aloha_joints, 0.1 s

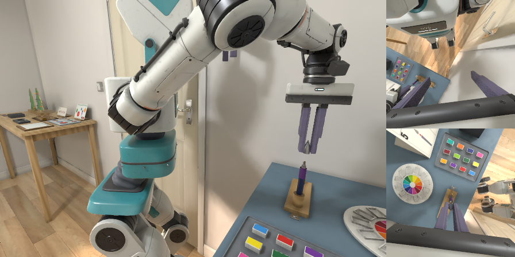R joints 133 37 -127 85 -56 87 151, 500 -255 191, 0 0 -100, -90 43 0, 15. L joints 161 8 -125 58 -22 115 -137, 361 92 463, 0 0 -100, 0 100 0, 128. Torso joints 284. Base. Camera 179 -683 360, 4 97 -25, 100 -4 0
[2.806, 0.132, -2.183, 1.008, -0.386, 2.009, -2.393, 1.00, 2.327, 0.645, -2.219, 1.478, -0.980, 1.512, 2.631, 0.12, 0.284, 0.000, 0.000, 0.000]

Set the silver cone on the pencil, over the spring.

[2.805, 0.131, -2.183, 1.006, -0.386, 2.010, -2.393, 1.00, 2.312, 0.652, -2.225, 1.496, -0.993, 1.489, 2.639, 0.00, 0.284, 0.000, 0.000, 0.000]
